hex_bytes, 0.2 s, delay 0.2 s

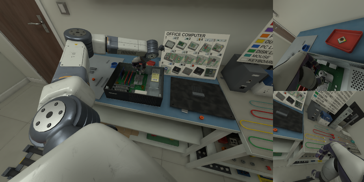R 453 321 -7, 0 100 0, 71 0 70, 37, tips 15 20 124, 24 73 125, 6 73 125, -10 40 66, -22 39 60. L 27 431 586, 1 100 1, 60 0 -80, 13, tips 15 -27 124, 15 -67 126, 7 -44 74, -10 -40 66, -22 -39 60. Base. Head 45 48. Camera 507, 0 74 67, 100 0 0

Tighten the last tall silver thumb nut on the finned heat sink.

8008008008008008009C28008008008008008008008008008008008008008008007FB8088318077FE42BEEF7FB7BF7FF80183B801800800800800800800800800800800800800800800
